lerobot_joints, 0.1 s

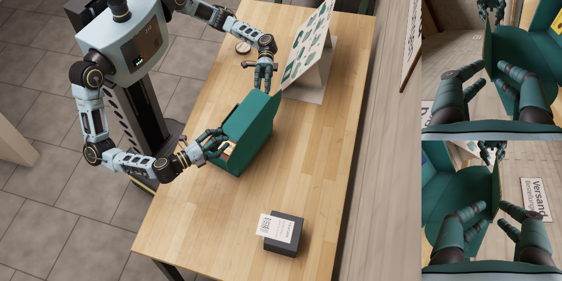R joints 17 32 -9 97 112 -55 -69, 555 -135 1036, 42 91 0, -3 1 100, 20, tips 19 -17 131, 19 19 131, -19 18 131, -19 -17 130. L joints 20 40 -19 98 122 -46 -73, 554 119 1036, 42 -91 1, 3 0 -100, 20, tips 18 17 130, 19 -19 131, -19 -18 131, -19 16 131. Torso joints 688. Base. Camera 1019 -665 2119, -38 39 -84, 81 58 -10
{"right_j1.pos": 17.4, "right_j2.pos": 32.1, "right_j3.pos": -8.5, "right_j4.pos": 97.2, "right_j5.pos": 112.0, "right_j6.pos": -55.4, "right_j7.pos": -69.2, "right_grip.pos": 18, "right_thumb_x.pos": 18.6, "right_thumb_y.pos": -16.9, "right_thumb_z.pos": 130.7, "right_index_x.pos": 18.6, "right_index_y.pos": 19.2, "right_index_z.pos": 130.7, "right_middle_x.pos": -18.6, "right_middle_y.pos": 18.0, "right_middle_z.pos": 131.0, "right_ring_x.pos": -18.6, "right_ring_y.pos": -17.1, "right_ring_z.pos": 130.4, "left_j1.pos": 20.2, "left_j2.pos": 39.7, "left_j3.pos": -18.7, "left_j4.pos": 98.3, "left_j5.pos": 121.7, "left_j6.pos": -46.1, "left_j7.pos": -73.2, "left_grip.pos": 18, "left_thumb_x.pos": 18.3, "left_thumb_y.pos": 17.0, "left_thumb_z.pos": 130.3, "left_index_x.pos": 18.6, "left_index_y.pos": -18.8, "left_index_z.pos": 130.8, "left_middle_x.pos": -18.6, "left_middle_y.pos": -18.1, "left_middle_z.pos": 130.7, "left_ring_x.pos": -18.6, "left_ring_y.pos": 15.8, "left_ring_z.pos": 131.0, "t1.pos": 688.0, "forward.pos": 0.0, "left.pos": 0.0, "turn_left.pos": 0.0}

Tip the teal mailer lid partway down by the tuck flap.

{"right_j1.pos": 19.6, "right_j2.pos": 35.0, "right_j3.pos": -6.3, "right_j4.pos": 93.3, "right_j5.pos": 115.1, "right_j6.pos": -63.6, "right_j7.pos": -72.8, "right_grip.pos": 32, "right_thumb_x.pos": 18.6, "right_thumb_y.pos": -24.0, "right_thumb_z.pos": 130.6, "right_index_x.pos": 18.6, "right_index_y.pos": 28.9, "right_index_z.pos": 130.3, "right_middle_x.pos": -18.6, "right_middle_y.pos": 24.8, "right_middle_z.pos": 131.0, "right_ring_x.pos": -18.6, "right_ring_y.pos": -23.9, "right_ring_z.pos": 130.6, "left_j1.pos": 21.5, "left_j2.pos": 42.3, "left_j3.pos": -16.1, "left_j4.pos": 95.1, "left_j5.pos": 124.0, "left_j6.pos": -54.5, "left_j7.pos": -76.2, "left_grip.pos": 30, "left_thumb_x.pos": 18.3, "left_thumb_y.pos": 24.3, "left_thumb_z.pos": 131.3, "left_index_x.pos": 18.6, "left_index_y.pos": -26.6, "left_index_z.pos": 130.8, "left_middle_x.pos": -18.6, "left_middle_y.pos": -24.8, "left_middle_z.pos": 130.7, "left_ring_x.pos": -18.6, "left_ring_y.pos": 24.8, "left_ring_z.pos": 131.1, "t1.pos": 688.1, "forward.pos": 0.1, "left.pos": -0.2, "turn_left.pos": 0.0}
